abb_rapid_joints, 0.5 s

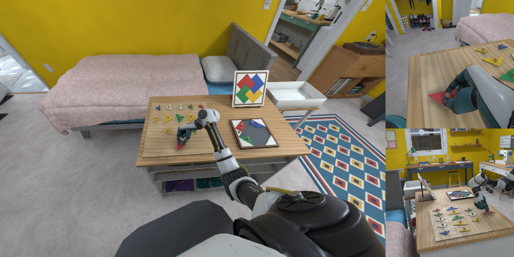R joints 26 13 92 59 -93 -12, 498 -149 40, -33 45 -83, 81 59 0, 1, tips 15 36 125, 16 60 126, 6 44 72, -10 40 64, -22 40 58. Torso joints 300. Base. Camera 100 -35 636, 59 -27 -76, -39 -92 3
MoveAbsJ [25.9,13.5,91.9,59.1,-93.3,-12.3], vmax, fine, tool0;
g_MoveTo 1.2;
Set_thumb [14.9,35.6,124.6];
Set_index [15.6,59.5,125.6];
Set_middle [6.3,44.2,72.5];
Set_ring [-9.6,40.5,64.4];
Set_little [-21.6,39.7,57.7];
Set_torso [299.6];
Set_base [0.0,0.0,0.0];

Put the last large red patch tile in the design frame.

MoveAbsJ [17.7,26.9,104.5,63.4,-81.2,6.5], vmax, fine, tool0;
g_MoveTo 0.0;
Set_thumb [14.9,38.1,124.6];
Set_index [15.7,56.7,125.4];
Set_middle [6.3,43.2,71.4];
Set_ring [-9.6,40.5,63.7];
Set_little [-21.4,39.7,58.0];
Set_base [0.1,0.0,0.0];
